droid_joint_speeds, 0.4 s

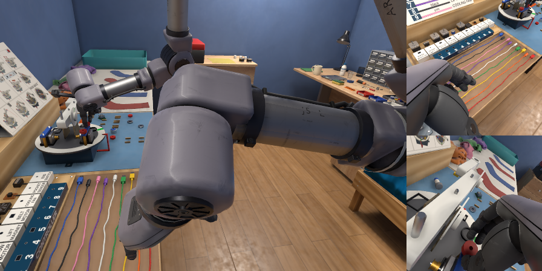R joints -13 16 87 -25 -80 111, 306 -498 144, 8 -7 -99, -19 -98 5, 24, tips 14 27 124, 22 66 126, 5 66 125, -11 40 63, -27 38 57. L joints -34 26 138 51 -86 0, 180 211 269, -53 -26 -81, -77 55 32, 96, tips 15 12 123, 26 -105 124, 5 -106 125, -16 -106 122, -40 -102 103. Torso joints 772. Base. Camera 269 486 568, -38 -80 -46, -91 40 5

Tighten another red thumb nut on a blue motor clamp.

[-0.37, 0.14, 0.12, -0.14, 0.88, -0.60, 0.98, 0.003, 0.040, -0.017, -0.003, -0.018, -0.010, 0.000, -0.024, -0.009, 0.000, 0.000, -0.007, 0.000, 0.000, -0.008, 0.00, 0.00, 0.00, 0.00, 0.00, 0.00, 0.00, 0.000, 0.000, 0.000, 0.000, 0.000, 0.000, 0.000, 0.000, 0.000, 0.000, 0.000, 0.000, 0.000, 0.000, 0.000, 0.000, 0.000, 0.000, 0.000]
